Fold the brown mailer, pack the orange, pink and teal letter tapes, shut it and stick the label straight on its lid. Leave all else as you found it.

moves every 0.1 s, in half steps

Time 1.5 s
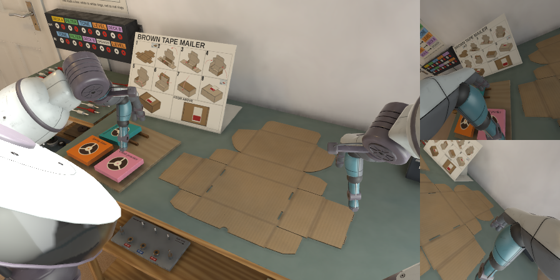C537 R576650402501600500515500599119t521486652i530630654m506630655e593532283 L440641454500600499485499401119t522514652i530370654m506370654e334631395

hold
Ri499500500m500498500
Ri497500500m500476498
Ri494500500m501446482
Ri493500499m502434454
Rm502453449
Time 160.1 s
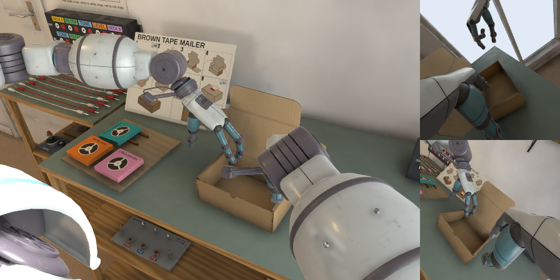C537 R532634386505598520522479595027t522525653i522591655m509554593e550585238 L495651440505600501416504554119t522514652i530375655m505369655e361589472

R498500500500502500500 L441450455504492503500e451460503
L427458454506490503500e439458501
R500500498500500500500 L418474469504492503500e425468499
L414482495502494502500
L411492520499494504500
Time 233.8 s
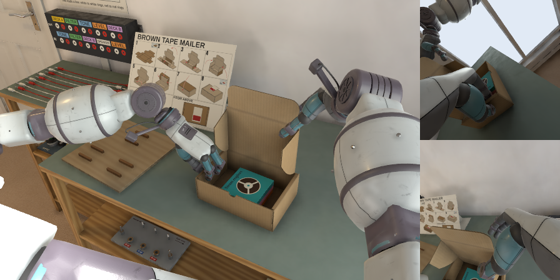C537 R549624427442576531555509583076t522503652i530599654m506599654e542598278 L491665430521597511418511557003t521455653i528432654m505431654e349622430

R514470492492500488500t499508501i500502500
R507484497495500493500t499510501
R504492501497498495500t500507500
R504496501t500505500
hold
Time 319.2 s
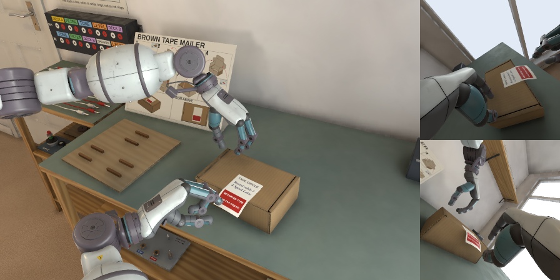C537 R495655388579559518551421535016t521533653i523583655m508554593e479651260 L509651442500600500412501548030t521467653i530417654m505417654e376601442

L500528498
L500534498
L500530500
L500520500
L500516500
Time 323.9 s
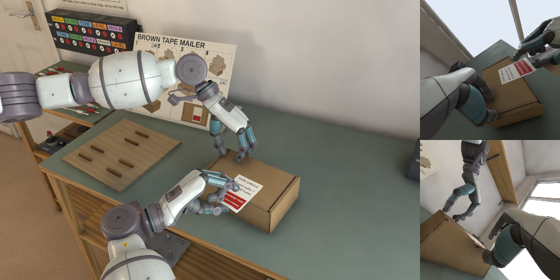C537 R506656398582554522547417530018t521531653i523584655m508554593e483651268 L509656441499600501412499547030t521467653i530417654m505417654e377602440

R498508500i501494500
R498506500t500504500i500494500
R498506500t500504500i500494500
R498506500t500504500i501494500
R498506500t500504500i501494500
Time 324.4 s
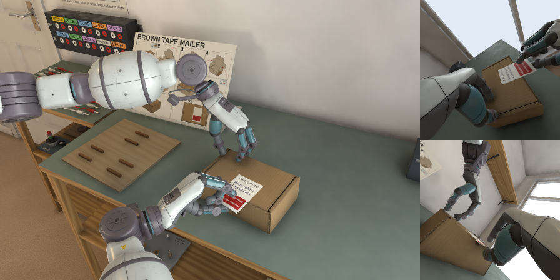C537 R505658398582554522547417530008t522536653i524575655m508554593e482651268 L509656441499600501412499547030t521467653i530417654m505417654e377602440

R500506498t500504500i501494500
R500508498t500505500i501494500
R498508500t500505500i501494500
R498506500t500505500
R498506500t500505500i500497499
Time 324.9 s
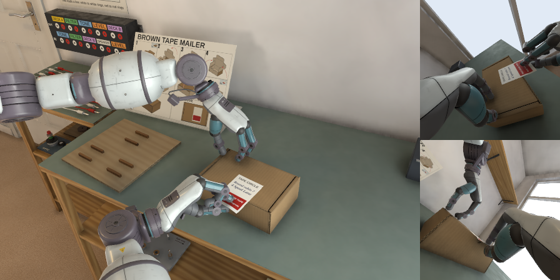C537 R504659397582554522546417530000t522543653i525567656m508554593e482651267 L509656441499600501412499547030t521467653i530417654m505417654e377602440

R498506500t500505500
Rt500505500
Rt500506500
Rt500502499i501497499
Rt500505498i501493498m500500498
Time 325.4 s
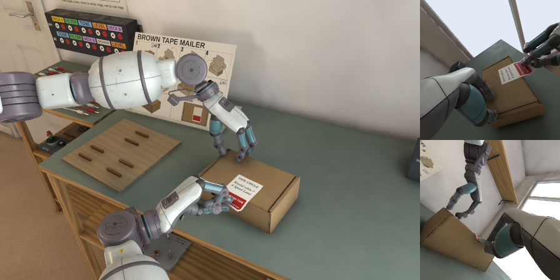C537 R503660397582554522546417530000t522548654i525567655m508554593e481651267 L509656441499600501412499547030t521467653i530417654m505417654e377602440

Rt501508497i502489497m500499496
hold
Rt501510497m500500496
R502490502m500500496
R504478503m500500496
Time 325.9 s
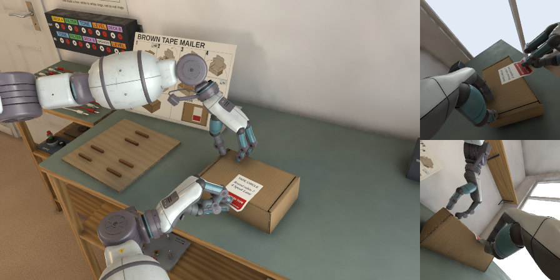C537 R504659397582554522546417530000t522549653i526565655m508554587e482651267 L509656441499600500412499547030t521467653i530417654m505417654e377602440

R507472507m500500496
R510472510m500500496e512498510
R512470512t501509497m501500496e514496515
R514470515m501500497e512496514
R515470517m500501497
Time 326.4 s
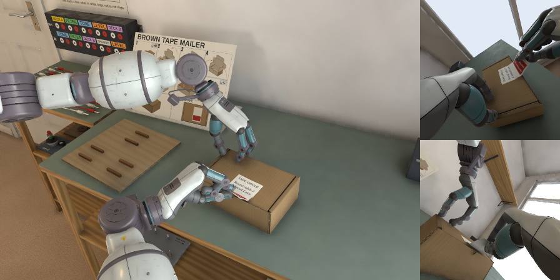C537 R506651400582554522547417530000t522549653i526565655m509554581e484650270 L509656441499600501412499547030t522467653i530417654m505417654e377602440

R515472517
R517472517
R517472517
R517472517
R517470517
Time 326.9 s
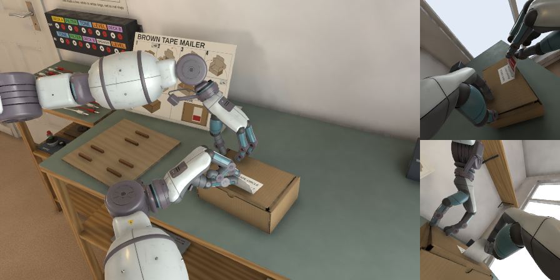C537 R510643404581554521547417531000t522548653i526564655m509555579e486650274 L509656441501600500412501548029t521467653i530418654m505417654e377603440

R517470517e515496521 Li499498501
R515472519e515494521 Lt500501500
R515468519e513494521 Lt500502500
R515472519t501507498i500495498m500501500e511496520 Li500498501m501500501
R517478519t501504499i500498499m500501501 Lt500503500i500498501
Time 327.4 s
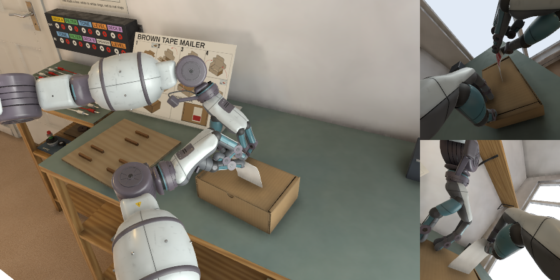C537 R514635409581554521547417531000t522548653i526564655m509555579e489649280 L509657441501600500412501548027t521465653i530418654m505417654e376603440

R516476521m500500503 Li500497501
R516480523500498500500 Lt501504501
R513488527500496500500i500496499m500499503
R513490529500496500500 Lm500499501
R513494531500496500500 Lt500505501i500496501
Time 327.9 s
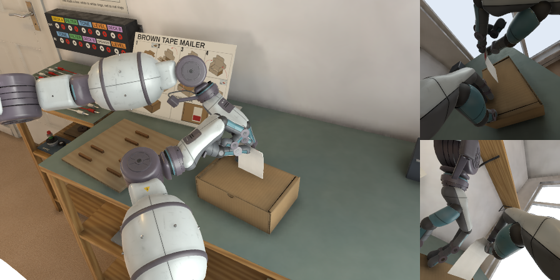C537 R518630416581554523546417531000t522549653i525565655m509555583e491648286 L509657441501600500412501548027t521465653i530418655m506417654e376603440

R511496530500496500500e513492519
R509496526500496500500
R507496518500496500500
R504502509 Lt500506501i500496500m499498500
hold
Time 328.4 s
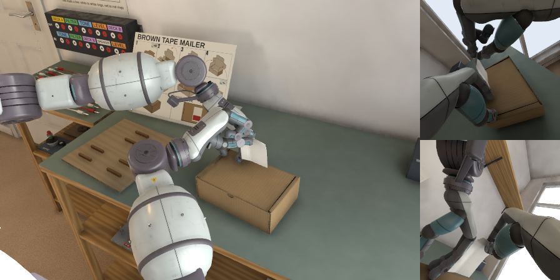C537 R520629421580554525545417533000t522548653i525565655m509554583e493647290 L509657441501600500412501548027t521466653i530418655m506418655e376603440

hold
Lt501507501i500497501
Lm500498501
L497508504
L497498504t500507501
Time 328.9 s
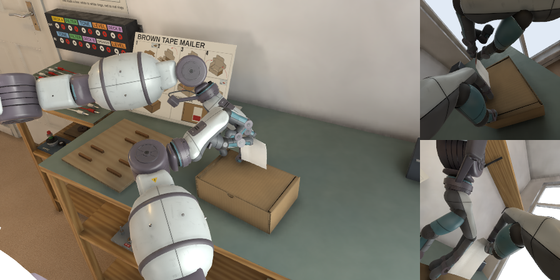C537 R520629421580554525545417533000t522548653i525565655m509554583e493647289 L509657441501600500412501548029t522466653i530416655m505416654e377603440

L495484505500498500500t500508501
L485474518499498496500i501500500m501500500
L472470532497496491500t500501500i500503499m500501499
L469468535494494489500t500496499
L474460532492494488500t500495500m500501500
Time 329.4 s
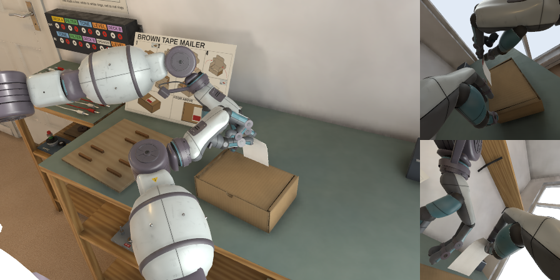C537 R520629421580554525545417533000t522548653i525565655m509554583e493647289 L504650447506600498411506545035t522472654i530416655m506416654e369603442

L483456525492494486500t500496500e466494510
R502502500 L491460519494496489500
L494470511496496491500
L497482508497498493500
L497492504
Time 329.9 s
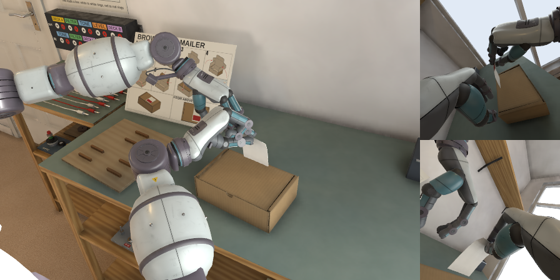C537 R520629422580554525545417533000t522548653i525565655m509554583e493647290 L502641451516599494410517541031t522468654i530416654m506416655e363602444

L500496502
L500498502498498500500
hold
L500502500500500500500
hold
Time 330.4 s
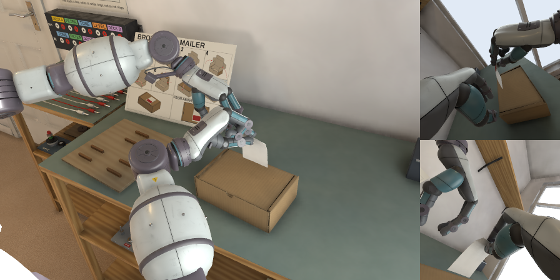C537 R520629422580554525545417533000t522548653i525565655m509554583e493647290 L502640452516598493410518540031t522468654i530416654m506416655e362602444

R500502502
R502506511500498500500
R507510519500496500500
R508512522500494500500
R508510522
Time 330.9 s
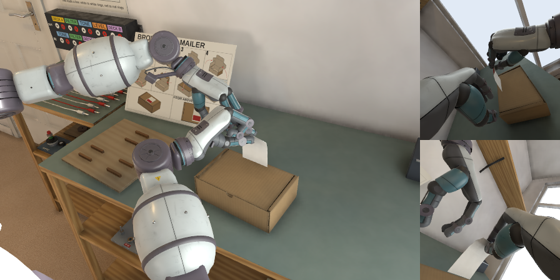C537 R521631425580554527544417534000t522548653i525565655m509554583e494646291 L502640452516598493410518540031t522468654i530416654m506416655e362602444

R505508517500496500500
R502506511
R501504504
hold
hold
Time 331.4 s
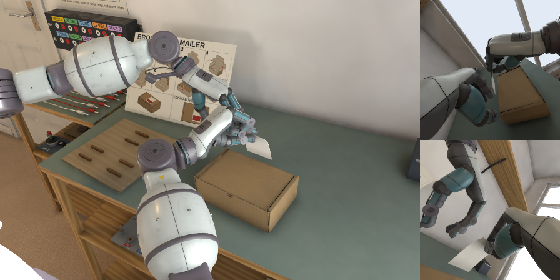C537 R522632428579554528544417535000t522548653i525565655m509554583e494646292 L502640452516598493410518540031t522468654i530416654m506416655e362602444

R500502500
R498510500
R498518498
R495520493
R490518486e501502486
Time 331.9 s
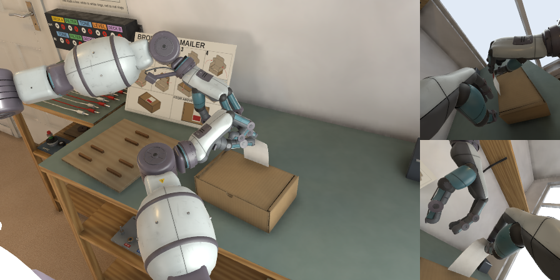C537 R522634427579554528544417535000t522548653i525565655m509554583e493647291 L502640452516598493410518540031t522468654i530416654m506416655e362602444

R485516481e501502482
R484516479
R484518479
R482520476
R484524479
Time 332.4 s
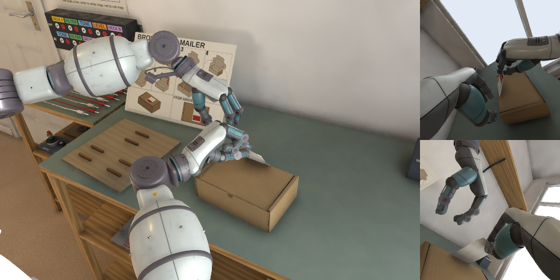C537 R517640421579554529544417535000t522548653i525565655m509554583e492648285 L502640452516598493410518540031t522468654i530416654m506416655e362602444

R485526481
R487528483
R487526483
R488526486e497500485
R490528488e498500487
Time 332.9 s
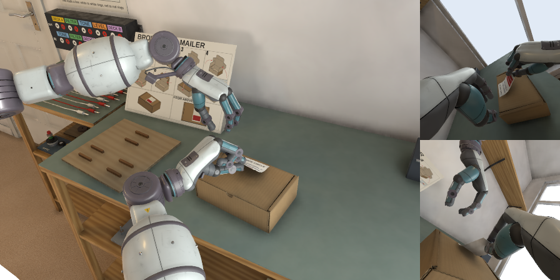C537 R514647417579554529544417535000t522548653i525565655m509554583e490649280 L502640452516598493410518540031t522468654i530416654m506416655e362602444

R492524490
R494522491
R495518493
R495516493
R493516493
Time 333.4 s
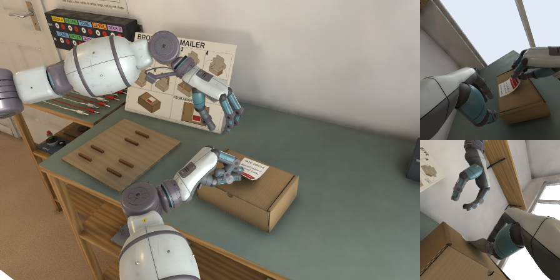C537 R512652414579554529544417535000t522548653i525565655m509554583e488649278 L502640452516598493410518540031t522468654i530416654m506416655e362602444

R495516493
R497510495
hold
hold
hold
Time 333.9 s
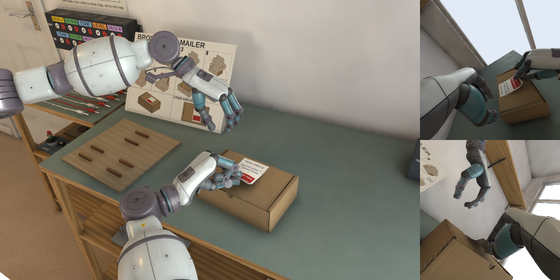C537 R511654413579554529543417535000t522548653i525565655m509554583e487650277 L502640452516598493410518540031t522468654i530416654m506416655e362602444

hold
hold
R498498500
hold
hold
R498500498
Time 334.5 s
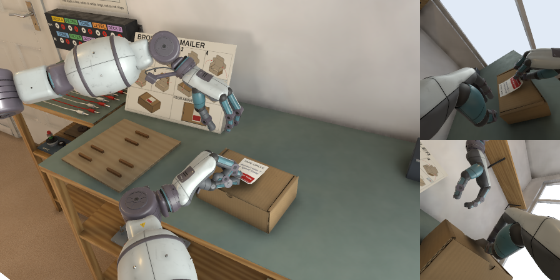C537 R511654413579554529544417535000t522548653i525565655m509554583e487650277 L502640452516598493410518540031t522468654i530416654m506416655e362602444

hold
hold
L524512470503504505500
L548524440506510511500
L560528426508512514500
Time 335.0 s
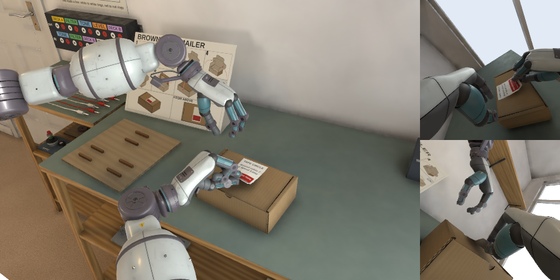C537 R511654413580553528543417535000t522548653i525565655m509554583e487650277 L506643445513599494411514544031t522468654i530417654m506416655e368602443

L560526428508510514500
L556526429508510514500e576490485
L550526436506510511500e572488485
L534524455505508507500
L518520477
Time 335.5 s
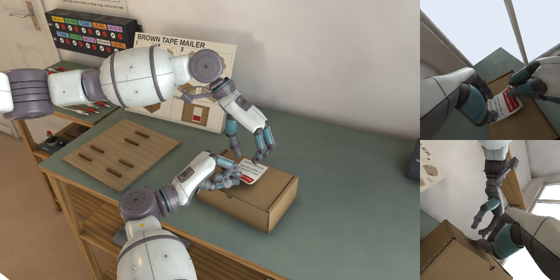C537 R511654413580554528544417535000t522548653i525565655m509554583e487650277 L520650429501600500415501552031t522468654i530417654m506416655e387600439

R500500502 L505518493
R500500502 L500518498500500500500
R502500502 L500520502
R502502502 L500522500
L500524500
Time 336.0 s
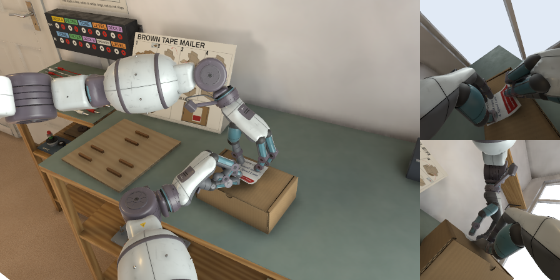C537 R511654414579554529544417535000t522548653i525565655m509554583e487650277 L520655428501600500415500552031t522468654i530417654m506416655e388602437

L500524500
L500522500
Ri501495499 L498530500t499499500
Rt502505498i501494498
Rt501507498m500501499
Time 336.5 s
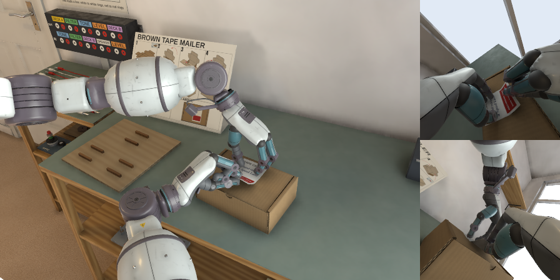C537 R511654413580553529543417535000t522547654i525564655m509554583e487649277 L520657428500600501415500552031t522468653i530417654m506417654e388603436

Rt502509497i501494498m500501497 L500530502
Rt502511497 Lt499498500
Rt501509498i500496499
R503496505t500503500i500499500m500500501
R503494505t500499500i500501500m500500502
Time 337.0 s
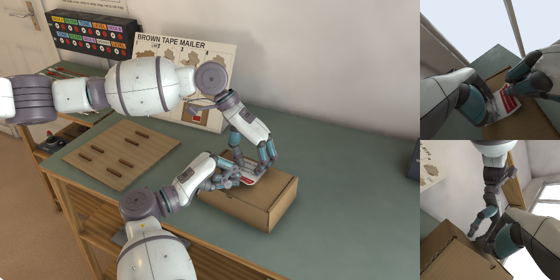C537 R511654413580554528543417535000t522547654i525563655m509555580e487650277 L521657428500600501415499552031t522468653i530417654m506417654e389603436

R505492505t500498500
R507492505t500498500
R507492505t500499500i500501501 Lt499497499
R505494505t500497499i499503501
R505494505t500493499i499507501m500499503 Li500500501
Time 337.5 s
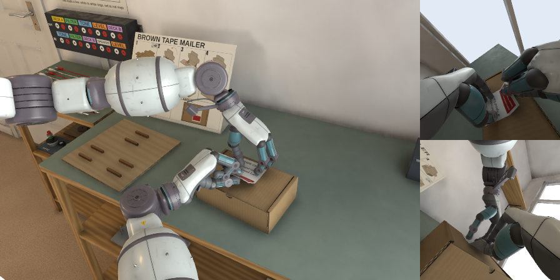C537 R512653414579554529544417535000t522543654i525565655m509555582e488650278 L521657428500600501415500552031t521469653i530417654m506417654e389603436

R505494505t499490499i498511500m500499506 Lt499498500
R505496505t499487499i498516501m500500507 Lt500494500i500502500m500501500
Rt499489498i498516500m500500507 Lt501489498i500505498m500503499
Rt499492499i499506499m500499504 Lt501488498i500506498
Rm500500502 Lt500491498i500504499
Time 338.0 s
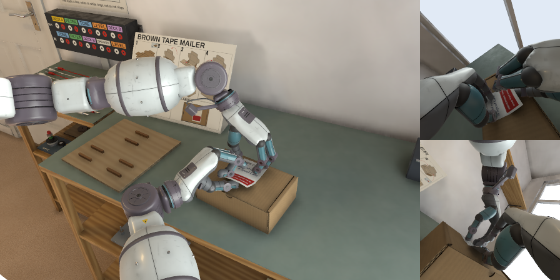C537 R513652415580553529543417535021t521527652i523582656m509554592e488649278 L520657428500600501415499552025t522466652i530422653m506419654e388603436

Rt500499500m500500501 Lt500494499i500499500m500499500
Rt501501500 Lt500496500i500498501
Rt501502500 Lt500497500i500497501
Rt501503500
Rt501504500
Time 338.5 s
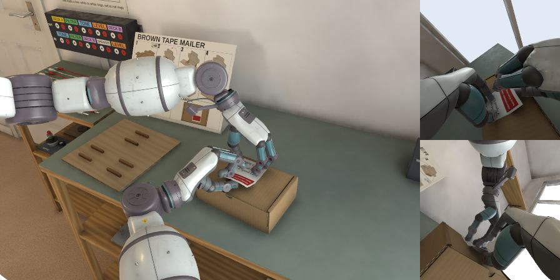C537 R512652414580553529543417535019t521528652i523580655m509554592e488649278 L520657428499600501415499552025t522466652i530422653m506419653e389603436

hold
Rt501503501 Lm500499501
Rt500503501 Lt500498500i500497501
R498502498
R497500493 Lt499499500i500496501m500498501
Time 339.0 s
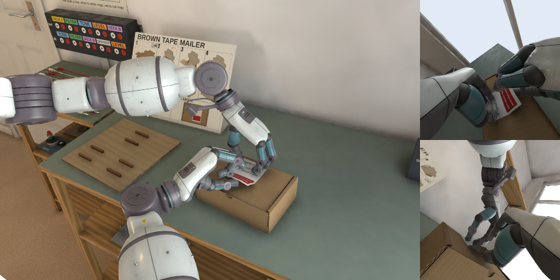C537 R512652414580553529543417535015t522532654i523580655m509554592e488649278 L520657428500600501415499552025t522467653i530422653m506419654e389603436

R495500493t500501500
R494498491e505498493
Rt498501499 Lt499499501
Rt496502499
R496498497500500502500
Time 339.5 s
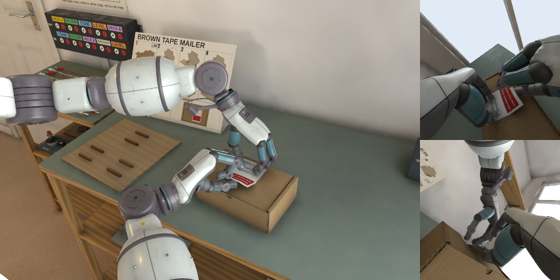C537 R511652413580553529543417534015t524531654i523580655m509554592e489649277 L520657428500600501415499552027t522467653i530420654m506419654e389603436

Rt495502499
Lt499499500
R497500495t495501498
R493500493t495501498
R492498490t494501499
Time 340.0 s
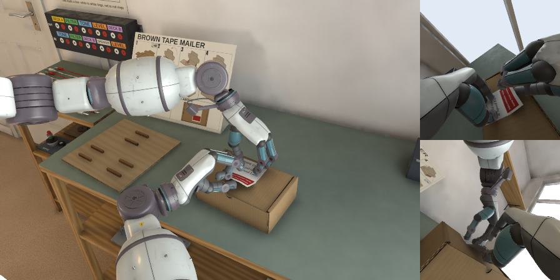C537 R510651412579553529544417534014t520533652i523580655m509554592e488649276 L520657428500600501415499552028t522467653i530420654m506418654e389603436

R494500491t500500501
Rt502500501
Rt503501501
R504504503t502502500
Rt501503500
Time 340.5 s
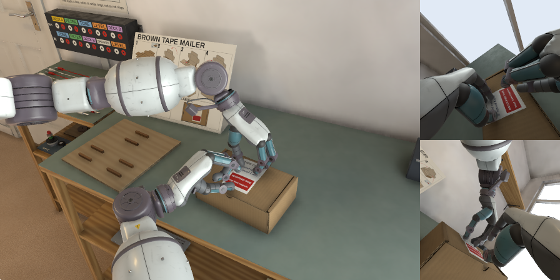C537 R509651411579554529544417534013t521534653i523580655m509554592e488649275 L520657428500600501415499552028t522467653i530419654m506418654e389603436

hold
hold
R506504503
R507506505
hold
hold
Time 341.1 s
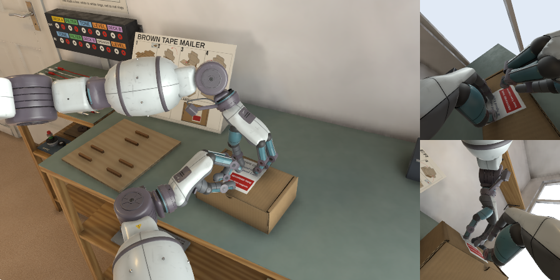C537 R509651411579554529544417534011t522536653i523580655m509554592e488649275 L520657428500600501415499552028t522467653i530419654m506418654e389603436

R504504503
hold
R502502498
R494494479
R488488453
R497482440499498504500e517484442 L500518500
R515476438499496506500e532474435 L500506500
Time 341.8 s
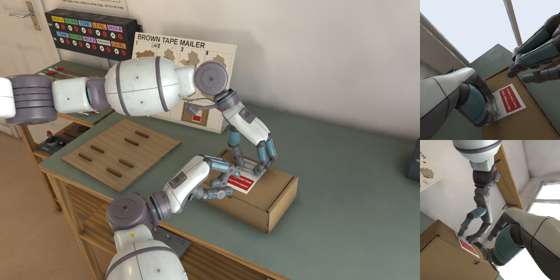C537 R507649402578555529544417535011t522536653i523580655m509554592e489648267 L520657428500600501415499552028t521467653i530419654m506418654e389603436

R544472437498494512500e548460425 L500494500
R566472437499492518500e564442418 L500484500i500499500
R577466435499490518500e575424414 L500472500t500501500i500499500
R577468433498490520500e577412410 L498474498t500501500
R577470433496490520500e578398408 L490490486
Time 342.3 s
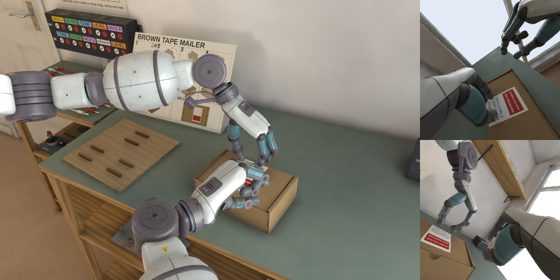C537 R522641387569564534552424539011t522536653i523580655m509554592e507631245 L521652428501600501415501552029t521467653i530418654m506417654e387601438

R579468435496490520500e579382411 L482500476
R572472442497490518500e571380421 L477506471
R558478450497492516500e558386435 L475510471
R541484465498496512500e540412458 L483512481
R526488478499498508500 L495514493
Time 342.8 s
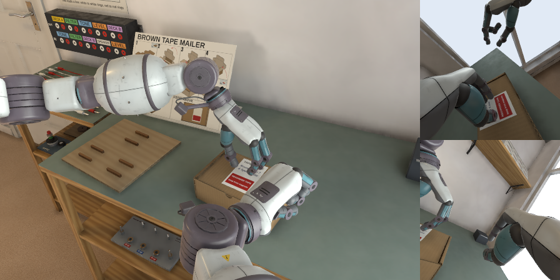C537 R540632372553575539560434546011t522536653i523580655m509554592e524601226 L515651422501600501415501552029t521467653i530417654m506417654e382603438

R514500488 L500528498
R509502496500500502500 L500532500
L500528500
R500500498 L500528500
L498520498
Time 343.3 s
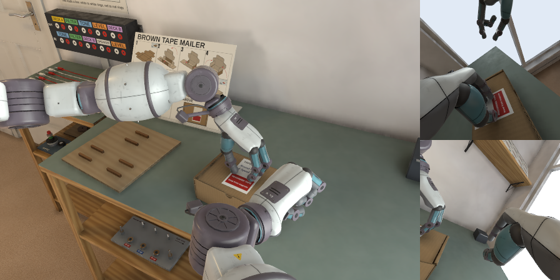C537 R542632370552576539561436546011t522536653i523580655m509554592e526596224 L516657422501600501415501552030t522468653i530417654m506417654e382605437

hold
L500510500
L500500500m500499500
L500490500
L500478500
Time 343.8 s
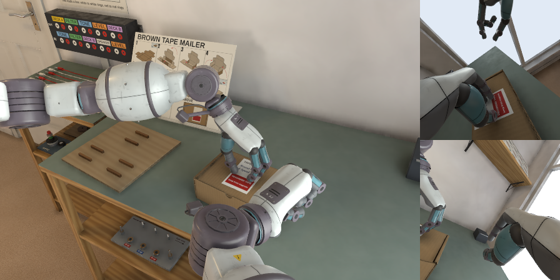C537 R542632370552577538561436546011t522536653i523580655m509554592e526597224 L515656421500600500415500552030t521468653i530417654m506417654e382605437

L500472500
L498476498
L490488488
L482498476e482500507
L475504469
